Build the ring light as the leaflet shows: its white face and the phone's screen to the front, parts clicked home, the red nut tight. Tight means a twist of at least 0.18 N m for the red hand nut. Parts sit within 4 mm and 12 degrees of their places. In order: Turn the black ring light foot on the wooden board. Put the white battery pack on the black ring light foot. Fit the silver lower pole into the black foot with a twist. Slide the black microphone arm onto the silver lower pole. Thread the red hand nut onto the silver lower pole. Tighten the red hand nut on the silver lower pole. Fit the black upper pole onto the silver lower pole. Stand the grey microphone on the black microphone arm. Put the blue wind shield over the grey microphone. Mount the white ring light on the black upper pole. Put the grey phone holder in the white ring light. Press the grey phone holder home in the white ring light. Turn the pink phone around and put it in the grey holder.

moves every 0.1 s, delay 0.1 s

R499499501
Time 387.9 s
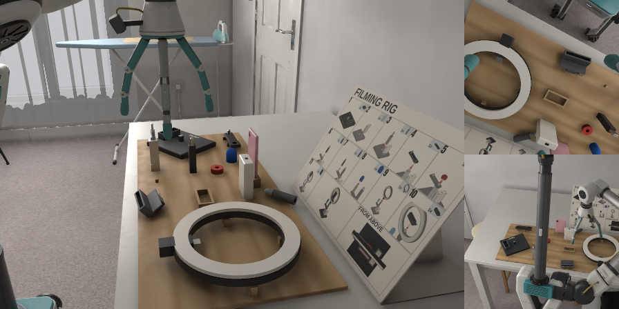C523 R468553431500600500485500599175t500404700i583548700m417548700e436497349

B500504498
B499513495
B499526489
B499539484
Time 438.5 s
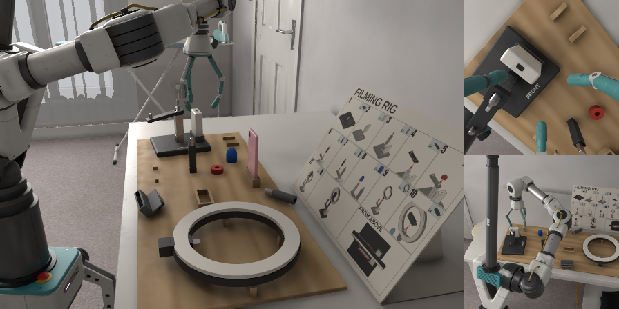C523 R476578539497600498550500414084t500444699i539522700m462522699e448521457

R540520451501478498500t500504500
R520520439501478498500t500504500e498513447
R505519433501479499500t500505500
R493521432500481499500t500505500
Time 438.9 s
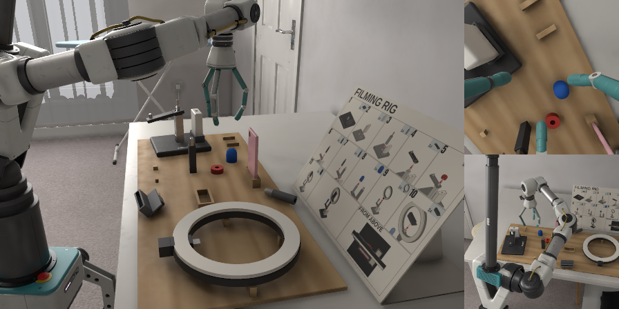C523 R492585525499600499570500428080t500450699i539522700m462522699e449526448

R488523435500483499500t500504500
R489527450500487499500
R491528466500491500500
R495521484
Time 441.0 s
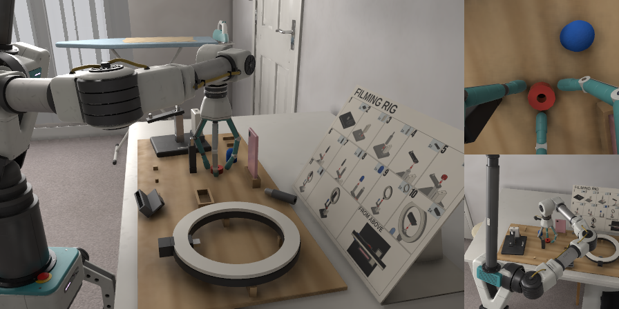C523 R488611498500600500585500447050t500470699i528516700m472516700e444540420

Ri498499499m502499499
hold
Rt500506500i496498500m504498500
hold
Rt500506500i496498500m504498500
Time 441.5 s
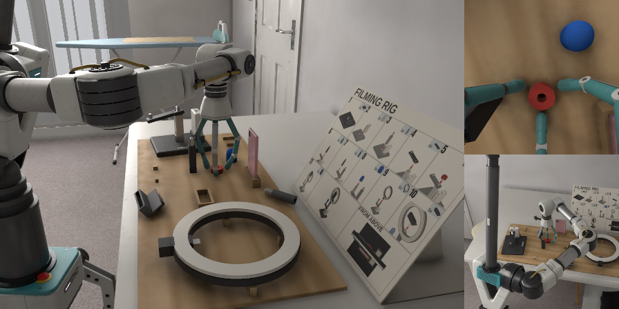C523 R488611498500600500585500447047t500471700i526515699m474515699e444540420

Rt500506500i496498500m504498500
Rt500506500i496498500m504498500
Rt500506499i496497500m504498500
Rt500502499i499499500m501499500
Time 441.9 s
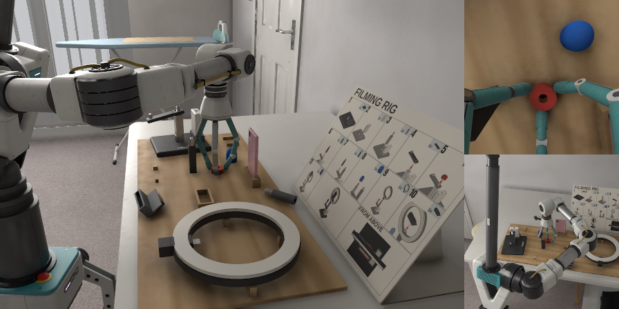C523 R488611498500600500585500447034t500479700i521513699m479512699e444540420

Rt500506498i492495498m508495498
Rt500511496i485491495m514491495
Rt500514495i482489493m518489493
R499495501t500513496m517490494
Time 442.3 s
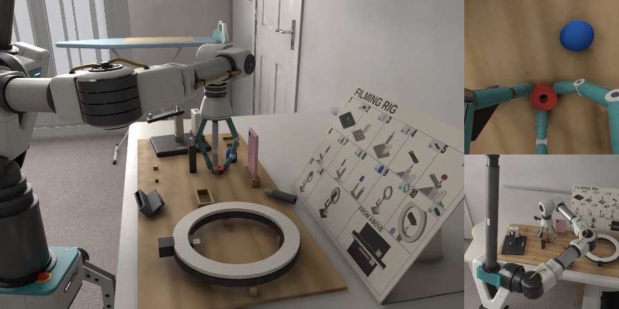C523 R488611498500600500585500447031t500481699i520512700m480512699e444540420

R499488501m517491494
R497475504500497500500
R494462509500492500500
R488453518500484500500e502476512
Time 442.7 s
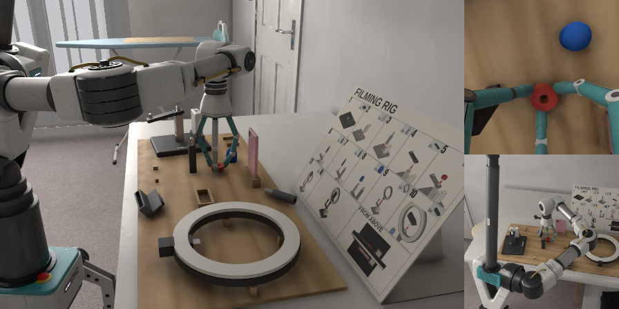C523 R488608498500600500585500448030t500482699i520512699m480511699e444539421

R482450527499476500500
R477451534499469500500
R474455539500464500500
R472460542500461500500m518492494
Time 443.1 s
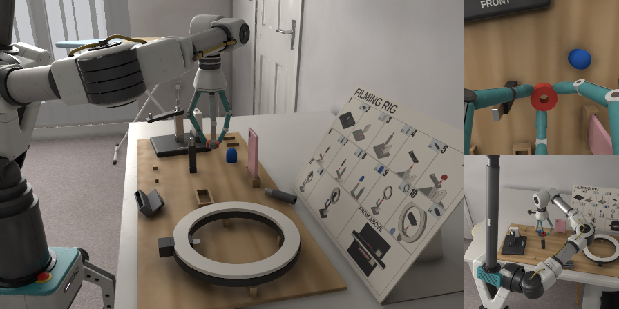C523 R483592506500600500595499469030t500482699i520512699m480511699e445530426

R471465543500459500500
R471467544500459500500
R470469545500458501500
R470471545500458501500
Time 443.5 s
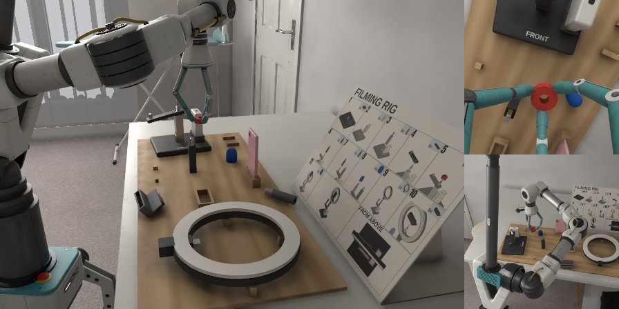C523 R474580519501600500599499515030t500482698i520512699m481512699e447524436

R470472546500458500500
R470475545500458500500
R470478545500458500500t500511497i481491493
R473486540500463500500e499493534
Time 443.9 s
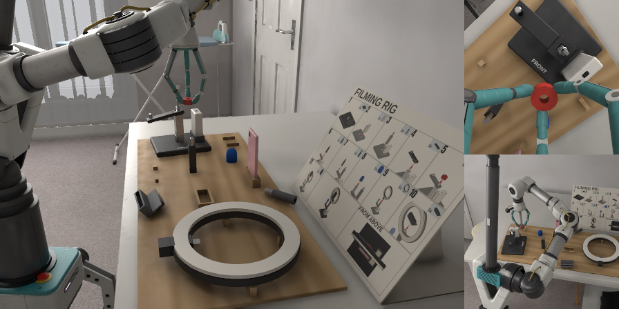C523 R464571534500600500581500559030t500482698i520512699m481512699e448520450

R479498531500471500500
R486505519500482500500
R493507509501491500500
hold
